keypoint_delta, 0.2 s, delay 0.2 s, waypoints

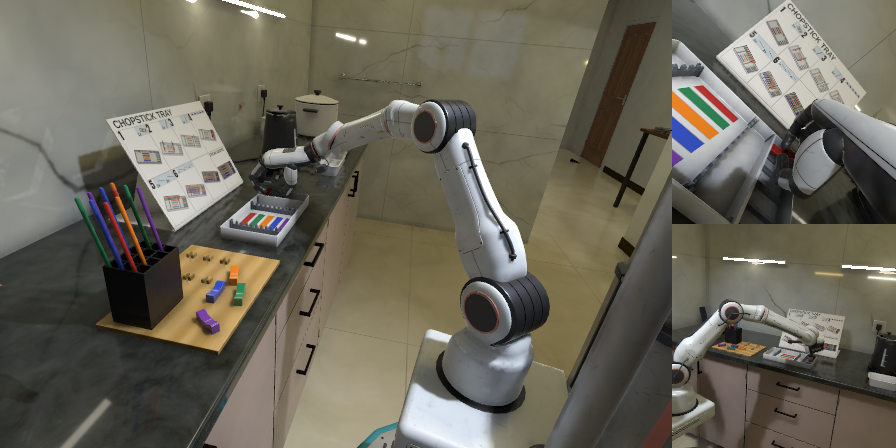R -182 436 1129, -32 94 15, -94 -33 3, 2, tips 25 49 155, 27 80 157, 9 64 89, -14 60 80, -31 59 73. Base. Camera 1309, 4 42 91, 100 -9 0

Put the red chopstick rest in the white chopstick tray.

R500500500496499499505502499t500502499i500497499m500500500r500500499l501499501 B500500500
